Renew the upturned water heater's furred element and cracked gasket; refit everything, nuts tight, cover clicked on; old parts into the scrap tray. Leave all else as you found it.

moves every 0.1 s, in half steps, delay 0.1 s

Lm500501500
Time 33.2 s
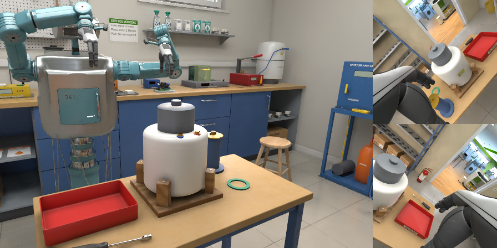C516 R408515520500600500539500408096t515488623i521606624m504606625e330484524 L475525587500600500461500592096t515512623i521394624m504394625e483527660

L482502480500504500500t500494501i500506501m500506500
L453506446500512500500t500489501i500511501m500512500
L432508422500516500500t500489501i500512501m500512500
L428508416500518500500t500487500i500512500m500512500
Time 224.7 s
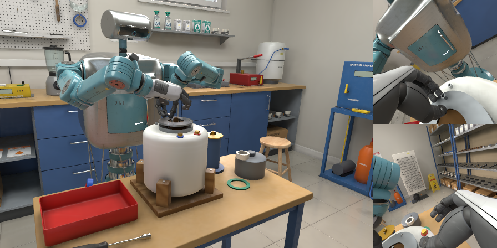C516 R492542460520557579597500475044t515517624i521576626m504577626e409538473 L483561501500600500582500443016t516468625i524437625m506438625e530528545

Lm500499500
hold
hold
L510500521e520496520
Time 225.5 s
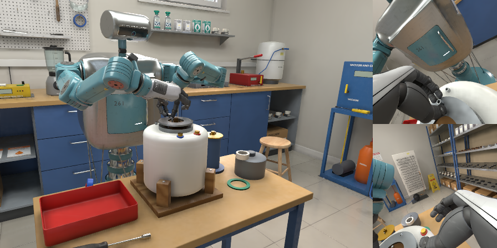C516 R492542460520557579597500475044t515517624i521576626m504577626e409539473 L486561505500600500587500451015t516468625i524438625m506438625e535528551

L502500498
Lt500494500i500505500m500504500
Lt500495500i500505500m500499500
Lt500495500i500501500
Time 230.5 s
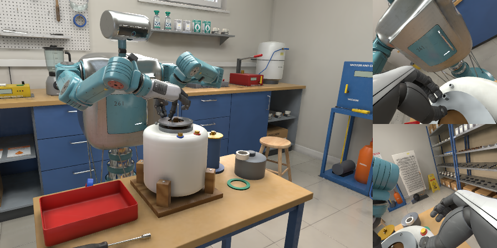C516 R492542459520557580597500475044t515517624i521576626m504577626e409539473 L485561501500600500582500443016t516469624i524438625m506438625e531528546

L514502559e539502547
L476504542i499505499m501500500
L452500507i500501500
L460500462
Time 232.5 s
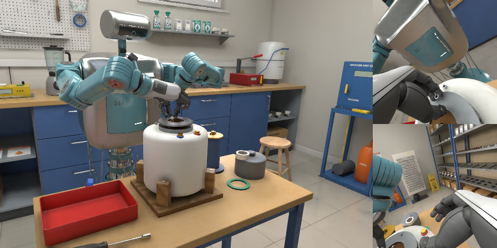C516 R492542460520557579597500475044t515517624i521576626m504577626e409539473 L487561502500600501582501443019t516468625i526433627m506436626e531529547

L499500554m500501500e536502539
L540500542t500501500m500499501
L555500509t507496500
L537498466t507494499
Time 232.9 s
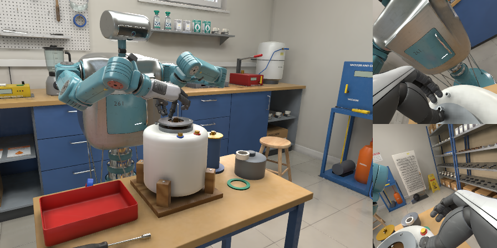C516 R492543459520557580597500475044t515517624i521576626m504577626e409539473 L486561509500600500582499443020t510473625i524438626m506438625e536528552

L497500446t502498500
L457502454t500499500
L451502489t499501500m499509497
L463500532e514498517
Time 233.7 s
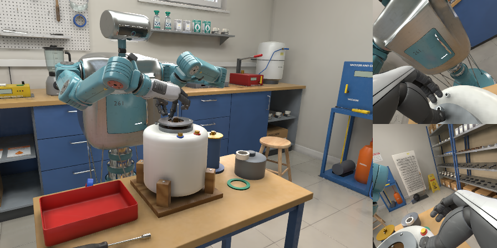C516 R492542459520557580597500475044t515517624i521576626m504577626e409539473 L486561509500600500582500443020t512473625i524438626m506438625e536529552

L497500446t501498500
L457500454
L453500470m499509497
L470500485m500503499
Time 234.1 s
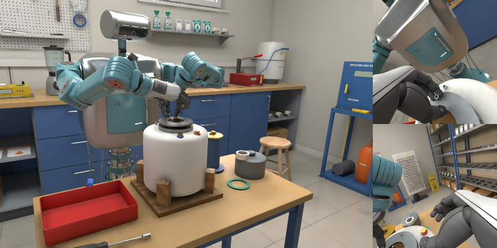C516 R492542460520557579597500475044t515517624i521576626m504577626e409539473 L487561502500600501582501443019t515469624i526433627m506435626e531528547

hold
Lm500499501
hold
L502500502
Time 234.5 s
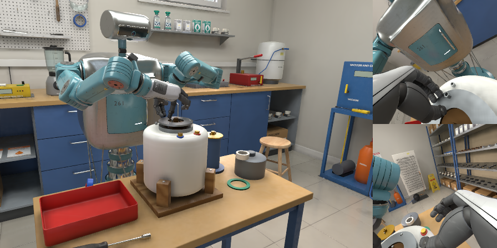C516 R492542460520557579597500475044t515517624i521576626m504577626e409539473 L483561500500600500582500443016t515469625i524438626m506438625e529528545

L510500521e518496516
L520500536500496500500e533498535
L521500528500478500500e536502541
L513500507500464500500t500496500i500504500m500503500e530504537
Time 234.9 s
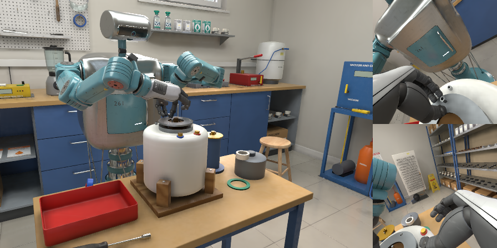C516 R492542459520557580597500475044t515517624i521576626m504577626e409539473 L485561504500600500583500444016t515469625i524438626m506437626e533528549

L506500497500472500500t500494500i500506500m500505500e516502521
L502502498i500506500m500506500
Lt500494500i500507500m500506500
Lt500495500i500504500m500501500
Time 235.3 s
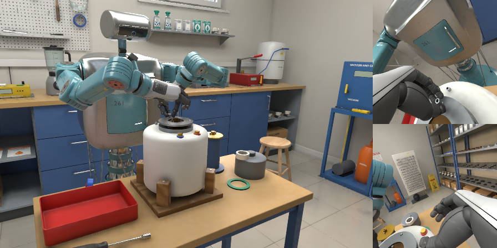C516 R492542459520557579597500475044t515517624i521576626m504577626e409539473 L487561505500600500592500460007t515464625i524442626m506441626e537529553

Lt500495499i499501499m500499499
L502500500500494500500t500498499i499504499m500503499
L500500500500462500500t500494498i498506498m500506498
L500500502500430500500
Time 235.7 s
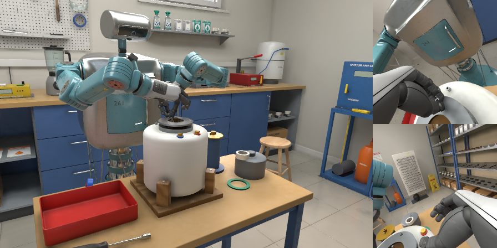C516 R492542459520557580597500475044t515517624i521576626m504577626e409539473 L487561505500600500592500461002t515460625i524444626m506442626e537529554

L502498502500420502500t501494498e540492564
L502494500500428502500t502493497
L500486500500456500500t503492497m499506497
L500478500498482500500t503492497i499505498m499508496
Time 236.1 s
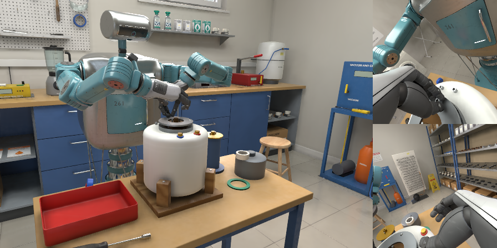C516 R492542460520557580597500475044t515517624i521576626m504577626e409539473 L487561506500600501599500511001t514460624i524447626m507442626e545528565

L500482498i499504499
Lt500494498i499504498m500506497
Lm500501500
hold
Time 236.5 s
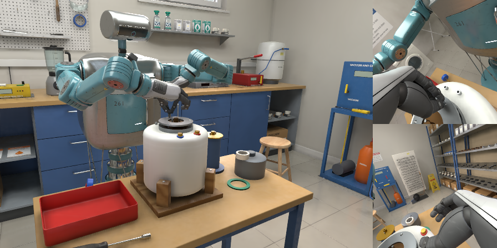C516 R492542459520557579597500475044t515517624i521576626m504577626e409539473 L487558506500600500598500519000t516457623i524448625m506448623e545526567

hold
Lt500497499i499502499m501500500
Lt500503500i500497500m501496500
Lt500510501i501491500m500491501
Lt500513501i501489500m500490501
hold
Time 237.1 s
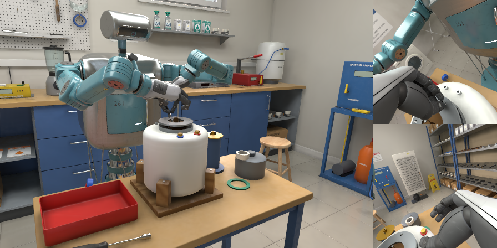C516 R492542459520557580597500475044t515517624i521576626m504577626e409539473 L487558506500600500598500519004t515462623i524444625m506442624e545526567

Lt500506501i500495501
hold
hold
L498500496500516500500t500499500i500501500
L493500489500544500500m500501500
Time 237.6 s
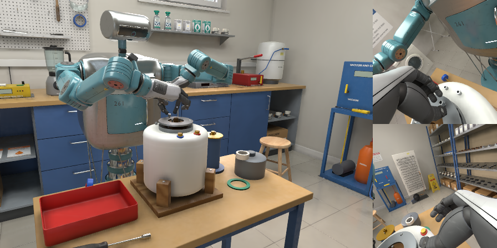C516 R492542459520557579597500475044t515517624i521576626m504577626e409539473 L487558506500600500598500519018t515470624i524436626m506437625e545526567

L488500483500566500500
L486500481500572500500
L488500483500570500500e449492433
L489502487500566500500
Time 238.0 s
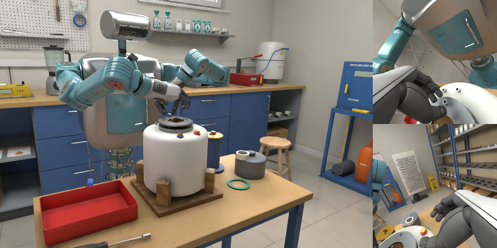C516 R492542459520557579597500475044t515517624i521576626m504577626e409539473 L485558503500600500598500478016t515469624i524437626m506438625e538528555

L491506489500550498500
L495516492500528498500
L500518498500512498500
hold
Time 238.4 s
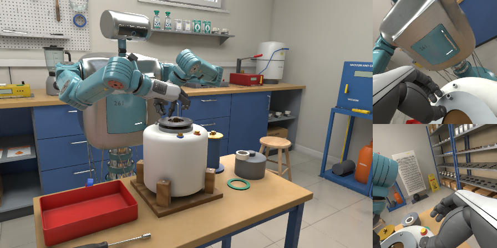C516 R492542459520557580597500475044t515517624i521576626m504577626e409539473 L483560500500600500583500445016t515469624i524437626m506438625e530527545

hold
hold
L529500507
L554500519
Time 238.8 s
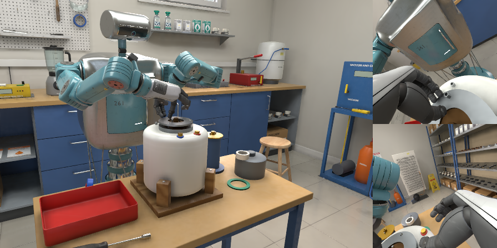C516 R492542460520557580597500475044t515517624i521576626m504577626e409539473 L483561500500600500582500443016t515469624i524437626m506438625e529528545

L540502544
L511502557500500500500i499509498e538504545
L474502543i499506499e513498515
L456500524i499502499m502494502
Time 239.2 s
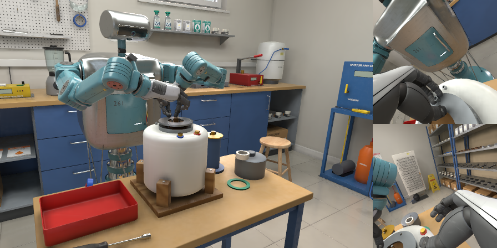C516 R491543458520557580597500475044t515517624i521576626m504577626e409539473 L488561505499600498583499444014t515469624i524437626m504443623e536529551

L467498473
L492502438i500499500m500499500
L526500457t495495499
L553500503
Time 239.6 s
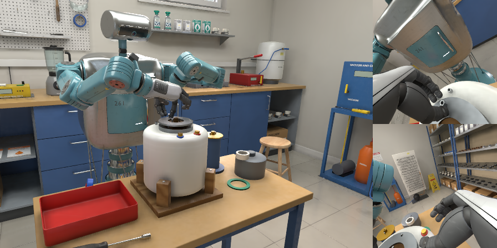C516 R492542460520557580597500475044t515517624i521576626m504577626e410539473 L483561503500600500583500444018t517471625i523439625m506437625e531528547

L540500542e536500541
L511502557
L474502541i499505499
L448500503i500501500m501503499
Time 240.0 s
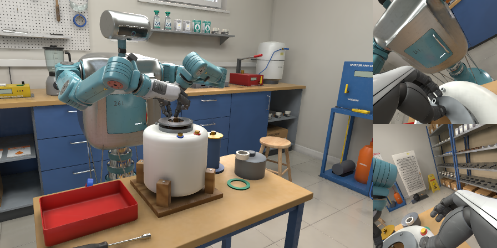C516 R492542459520557580597500475044t515517624i521576626m504577626e409539473 L489561507500600500583500444017t515468624i524437625m506435626e536529552

L460500460m500501500
L488500439t499499500
L497500452t494497499
L500500482t497498499
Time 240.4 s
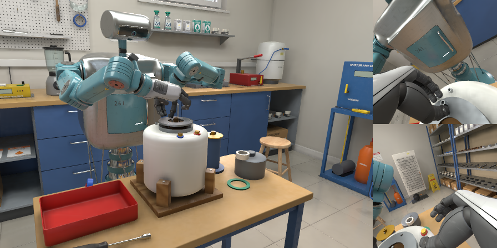C516 R492542460520557579597500475044t515517624i521576626m504577626e409539473 L483561503500600500583500444018t517470625i524438625m506437625e531529547

Lt499499500
hold
hold
L495500531e520498520
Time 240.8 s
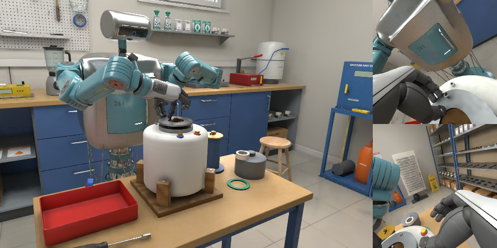C516 R492542460520557579597500475044t515517624i521576626m504577626e409539473 L483561501500600500582500443016t515469624i524438625m506437625e529528545

L496500559e536500539
L523500554
L551500527
L549500489t509493499
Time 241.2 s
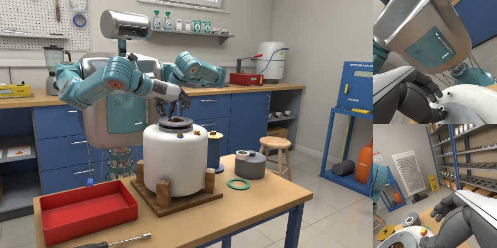C516 R492542459520557580597500475044t515517624i521576626m504577626e409538473 L484561508500600499582499443021t507474625i524438625m506438625e535528551

L522500452t504497499
L477500448t501499500
L448502465t500501500m499508498
L453500509m500507498e498496496
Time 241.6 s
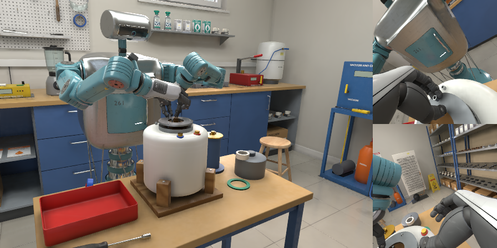C516 R492542460520557579597500475044t515517624i521576626m504577626e409538473 L488561503500600501582500443018t516468624i525437626m507433627e532529548

L476500546m500502499
L521498552
L553500529m500499500
L549500489t508493500
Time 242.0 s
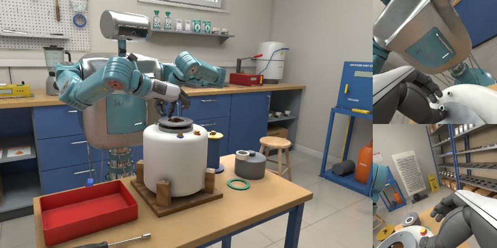C516 R492542459520557580597500475044t515517624i521576626m504577626e409539473 L484561508500600499582499443021t508475625i524438625m506439625e535529551

L520500452t503497500
L477500448t501499500
L451502467e469490465
L453500511m499505499
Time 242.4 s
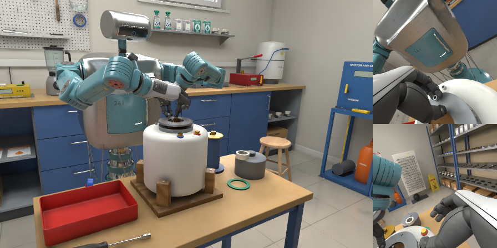C516 R492542460520557579597500475044t515517624i521576626m504577626e409539473 L488561503500600501582500443019t516468624i525435626m507433626e532529548

L478500548t499500500m500501500
L521500552
L553500529
L547500487t508493499
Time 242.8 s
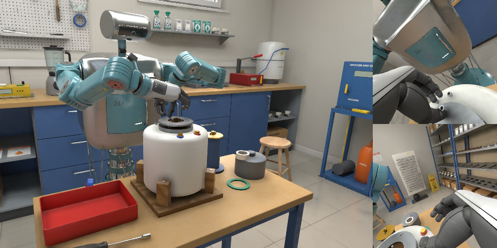C516 R492542459520557580597500475044t515517624i521576626m504577626e409539473 L484561508500600499582499443022t508474625i524438625m506438625e535529551

L519500450t503498500
L477500448t501499500e464488457
L450500461e466488463
L456500478m499508498
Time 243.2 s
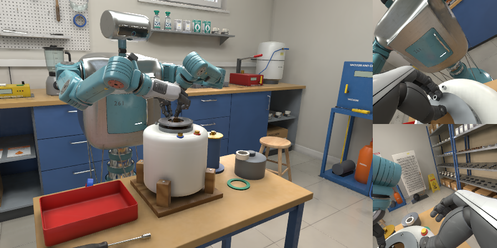C516 R492542460520557579597500475044t515517624i521576626m504577626e409539473 L488561503500600501582500443019t516469624i525438625m507432627e532528548

Lm499503499
L494500497m500501500
Lm500499500
hold
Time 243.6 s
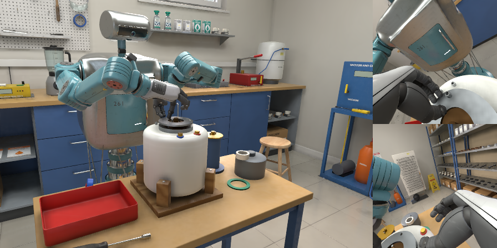C516 R491542459520557579597500475044t515517624i521576626m504577626e409539473 L482561500500600500582500443015t515468624i524438625m506439625e529528545

hold
L512500519
L522500538500494500500
L521500530500468500500
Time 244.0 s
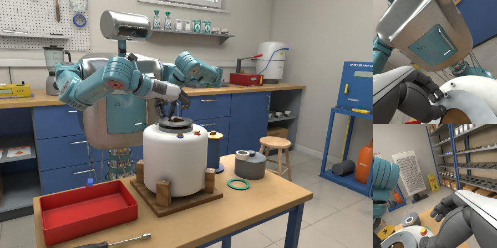C516 R492542459520557580597500475044t515517624i521576626m504577626e409539473 L483561502500600500582500443015t515468625i524438625m506438625e531528546

L513500509500444500500t500497500i500503500m500502500
L506500497500456500500t500495500i500505500m500505500
L502500498500482502500t500495500i500505500
Lt500495500i500506500m500505500
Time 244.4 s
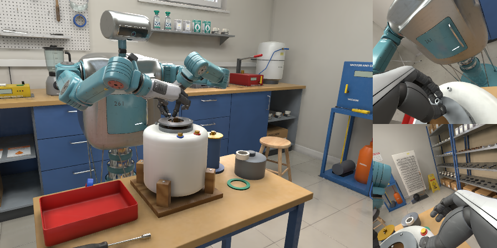C516 R492542460520557579597500475044t515517624i521576626m504577626e409539473 L487561505500600499595499468011t516466625i524440626m506440625e538529555

Lt500495500i500506500m500505500
Lt499495500i499500500m500505500
L502500500500496500500t499495500m500506500
L502500500500468500500t500497499i499504499m500502499e517492527
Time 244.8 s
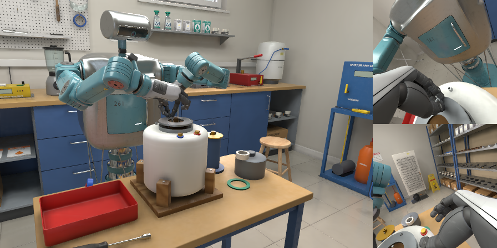C516 R492542460520557579597500475044t515517624i521576626m504577626e409539473 L487561505500600500595500470002t515461625i524444626m506444626e539530555

L500500502500438500500t501494497i499508498m500503497
L500498502500432500500t501491496i499510497m500504496
L500494502500442500500m500506497
L502486500500466500500i498506498m499507497
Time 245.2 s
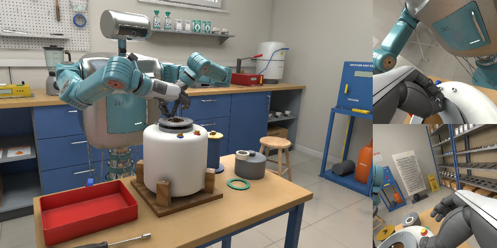C516 R492542460520557579597500475044t515517624i521576626m504577626e409538473 L487561505500600500600500503001t514460624i524446626m507444626e544529563

L500480500t504491497
L500484500
Lt501494498i499504499m500505498
hold
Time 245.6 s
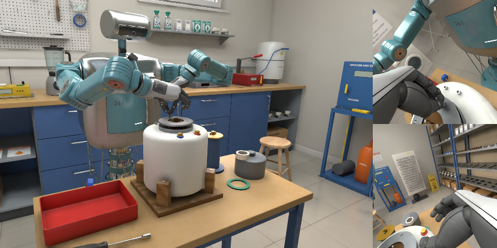C516 R492542460520557579597500475044t515517624i521576626m504577626e409538473 L487558506500600500598500518000t515456623i523448625m506448624e545527566

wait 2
Lt501497499i499502499m500501499
Lt501503500i500497500m500496500
Lt500511501i500490500m500491501
Lt500513501i501489500m500490501
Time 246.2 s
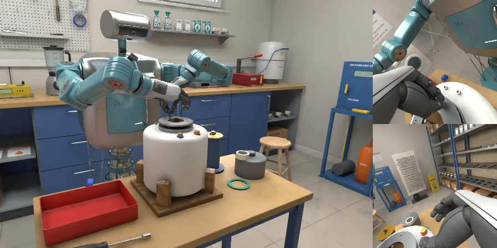C516 R492542460520557579597500475044t515517624i521576626m504577626e409539473 L487558506500600500598500518000t515457623i524447625m506446624e545527566

Li500491500
Lt500506501
hold
hold
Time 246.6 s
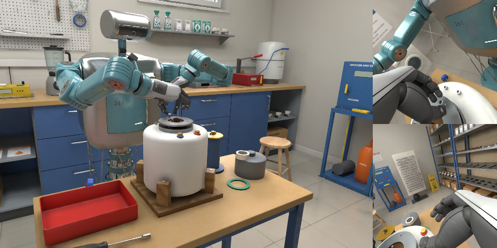C516 R492542460520557579597500475044t515517624i521576626m504577626e409538473 L487558506500600500598500518017t515469624i524437625m506437625e545527566

L498498496500516500500t500499500i500501500m500501500
L493498489500544500500e478498458
L488500483500564500500e464498437
L486500483500572500500e453498426
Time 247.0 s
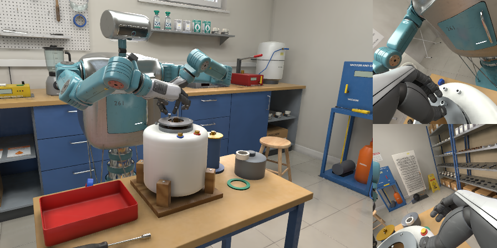C516 R492542460520557579597500475044t515517624i521576626m504577626e409539473 L486558504500600500600500498016t515469624i524438625m506438625e543527562

L487500485500570500500e449498431
L489502485500566500500e448496437
L491508489500550498500
L495516494500528498500
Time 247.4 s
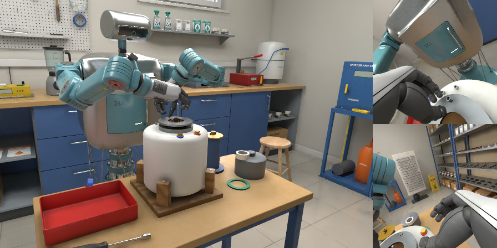C516 R492542460520557579597500475044t515517624i521576626m504577626e409539473 L483558501499600500587501451016t515469624i524438625m506438625e533527548

L500518498500512498500
hold
L500502500500500500500
hold
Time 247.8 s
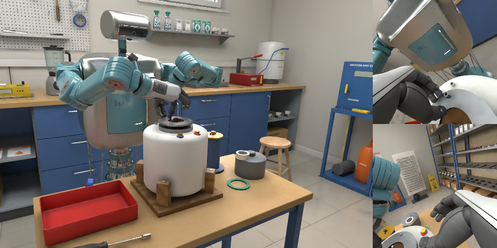C516 R492542459520557579597500475044t515517624i521576626m504577626e409539473 L483561500500600500582500443016t515469624i524438625m506438625e529528545

L500500500
L504500502
L529502507
L552502519
L538500543
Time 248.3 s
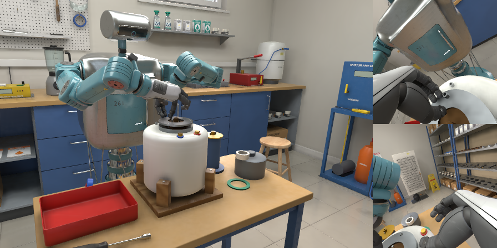C516 R492542459520557580597500475044t515517624i521576626m504577626e409539473 L485561501500600500582500443016t515469624i524438625m506438625e531528546

L511502557e539502547
L474502541i500505499
L450498503i500501500
L460500462
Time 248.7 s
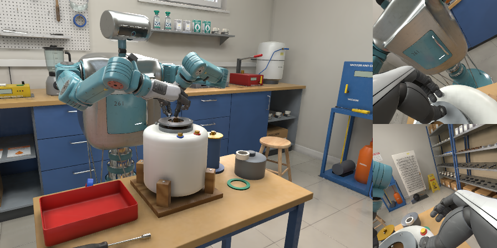C516 R492542460520557579597500475044t515517624i521576626m504577626e409539473 L487561509500600499583500444016t515469624i524438625m506437626e537529553

L494500440
L528500461t494495499
L552500501t498497499
L540500540t500499500e536500541
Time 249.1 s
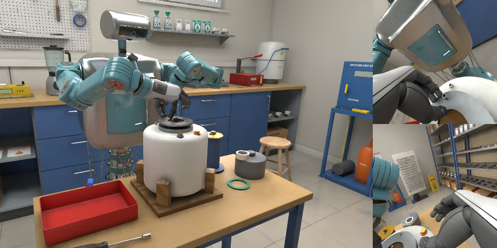C516 R492542459520557580597500475044t515517624i521576626m504577626e409539473 L485561501500600500582500443017t515470625i524438625m506438625e531528546

L514502559e539502547
L474502543i499506498e516502521
L450500507i500501500
L460500462
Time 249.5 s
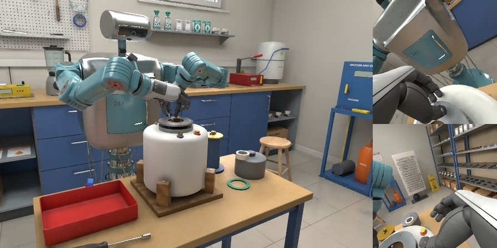C516 R492542460520557579597500475044t515517624i521576626m504577626e409539473 L487561509500600500583500444016t515469624i524438625m506437626e536529553

L490500439
L499500452t494497499
Lt496498499
Lt498499500
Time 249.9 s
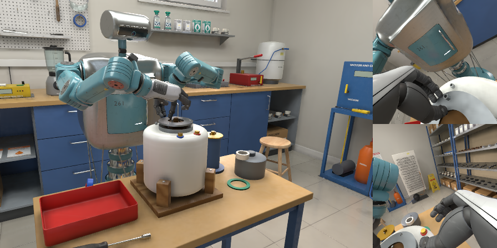C516 R492542459520557580597500475044t515517624i521576626m504577626e409539473 L483561501500600500583500444017t517469625i524438626m506438625e530528545

L502500500
hold
hold
L495500533
